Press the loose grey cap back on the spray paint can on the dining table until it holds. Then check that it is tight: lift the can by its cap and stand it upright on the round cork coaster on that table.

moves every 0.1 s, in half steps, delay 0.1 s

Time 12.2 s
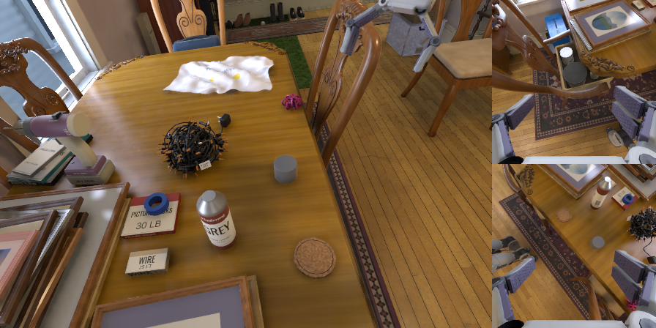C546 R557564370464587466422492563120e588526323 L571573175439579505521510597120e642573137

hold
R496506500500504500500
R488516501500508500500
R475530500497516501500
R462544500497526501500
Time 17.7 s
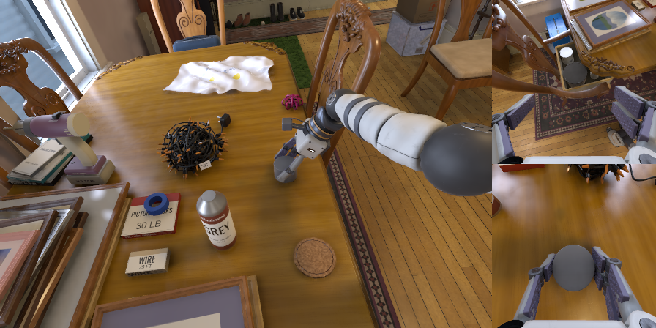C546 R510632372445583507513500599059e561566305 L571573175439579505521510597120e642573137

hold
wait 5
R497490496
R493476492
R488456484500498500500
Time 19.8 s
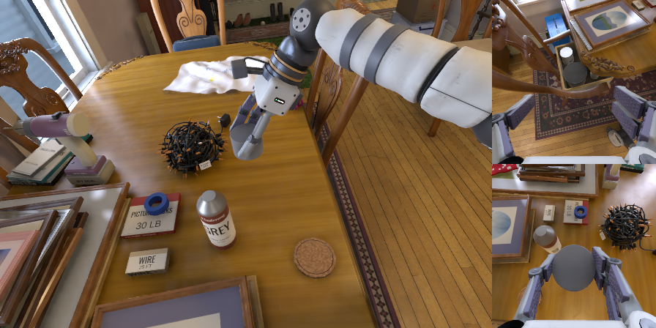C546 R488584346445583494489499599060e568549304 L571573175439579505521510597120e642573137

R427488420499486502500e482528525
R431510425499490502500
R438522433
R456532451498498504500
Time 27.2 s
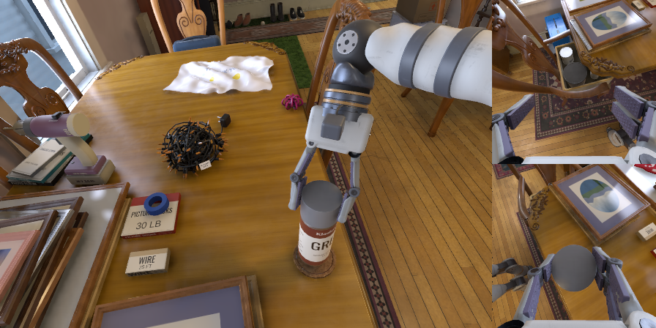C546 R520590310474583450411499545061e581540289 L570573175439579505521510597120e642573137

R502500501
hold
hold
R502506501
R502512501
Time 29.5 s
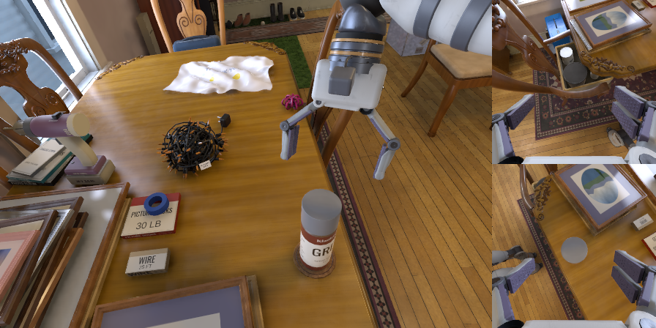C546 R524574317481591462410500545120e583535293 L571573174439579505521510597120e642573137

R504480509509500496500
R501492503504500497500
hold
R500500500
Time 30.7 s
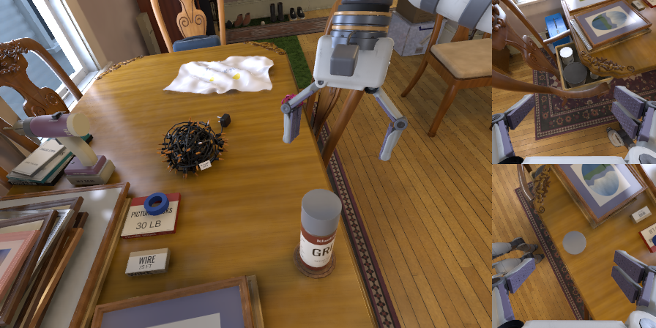C546 R525569319485594469410500545120e583534294 L571573175439579505521510597120e642573137

done
